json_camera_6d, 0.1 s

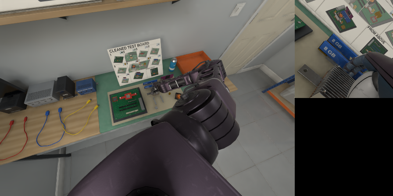R 65 -64 814, 0 47 88, -30 -84 45, 53, tips 12 8 105, 20 74 105, 5 74 105, -8 34 53, -18 33 48. Base. Head -42 62. Camera 728, 0 -47 -88
{"arm": {"position": [0.065, -0.064, 0.814], "rotation": [-0.953, 0.268, -0.144, -0.304, -0.839, 0.451], "gripper": 0.053, "thumb": [0.012, 0.008, 0.105], "index": [0.020, 0.074, 0.105], "middle": [0.005, 0.074, 0.105], "ring": [-0.008, 0.034, 0.053], "little": [-0.018, 0.033, 0.048]}, "base": [0.000, 0.000, 0.000], "head": [-0.732, 1.077]}

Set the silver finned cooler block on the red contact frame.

{"arm": {"position": [0.066, -0.066, 0.811], "rotation": [-0.953, 0.268, -0.144, -0.304, -0.839, 0.451], "gripper": 0.038, "thumb": [0.014, 0.031, 0.101], "index": [0.019, 0.062, 0.105], "middle": [0.005, 0.061, 0.103], "ring": [-0.008, 0.034, 0.051], "little": [-0.017, 0.033, 0.046]}, "base": [0.000, 0.000, 0.000], "head": [-0.731, 1.077]}
